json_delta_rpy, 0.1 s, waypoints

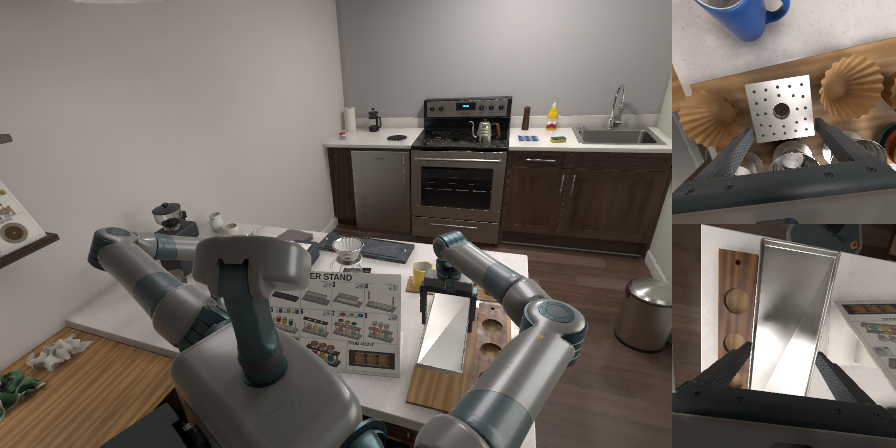R 659 53 138, 0 0 -100, -41 91 0, 117. L 328 712 54, 0 0 -100, 95 33 0, 114. Base. Camera -128 -391 923, 60 67 -45, 71 -70 -10

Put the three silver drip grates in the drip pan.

{"right": {"position": {"x": 0.2, "y": -0.5, "z": 0.2}, "rotation": {"roll": -0.2, "pitch": -0.2, "yaw": 0.0}, "grip": 0.84}, "left": {"position": {"x": -0.5, "y": -0.2, "z": -18.9}, "rotation": {"roll": 0.0, "pitch": 0.2, "yaw": 1.1}}}
